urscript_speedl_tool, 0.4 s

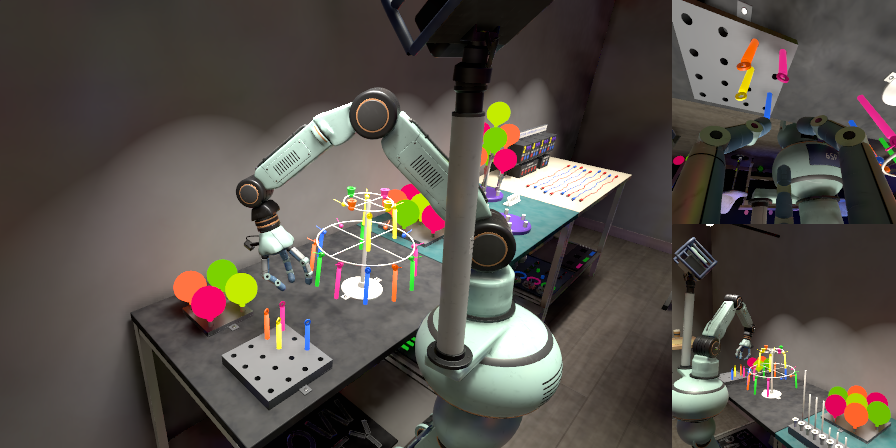R -94 605 950, 35 92 -17, 80 -20 57, 54, tips 0 -25 147, 21 12 147, -49 28 147. Base. Camera 1579, 2 42 91, 100 -4 0

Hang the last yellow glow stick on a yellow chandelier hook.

speedl(in_tool([-0.051, -0.145, 0.144, 0.08, -0.04, 0.19]), a=5)
rq_move(157)
set_thumb([0.000, 0.000, 0.000])
set_index([0.000, 0.000, 0.000])
set_middle([0.000, 0.000, 0.000])
set_base([0.000, 0.000, 0.000])
